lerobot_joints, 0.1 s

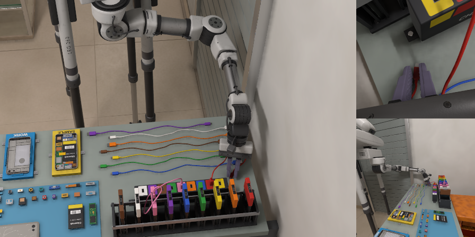R joints -84 80 99 92 -88 -56 -163, 759 276 20, 40 -20 -89, -42 -91 1, 14. Torso joints 665. Base. Camera 1721 -283 1624, -60 22 -77, 31 95 3
{"j1.pos": -83.7, "j2.pos": 80.3, "j3.pos": 99.0, "j4.pos": 92.5, "j5.pos": -88.2, "j6.pos": -56.0, "j7.pos": -162.7, "grip.pos": 13, "t1.pos": 664.9, "forward.pos": 0.0, "left.pos": 0.0, "turn_left.pos": 0.0}

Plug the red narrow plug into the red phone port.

{"j1.pos": -88.7, "j2.pos": 76.0, "j3.pos": 97.8, "j4.pos": 94.9, "j5.pos": -87.9, "j6.pos": -50.8, "j7.pos": -158.4, "grip.pos": 12, "t1.pos": 664.8, "forward.pos": 0.0, "left.pos": 0.0, "turn_left.pos": 0.0}
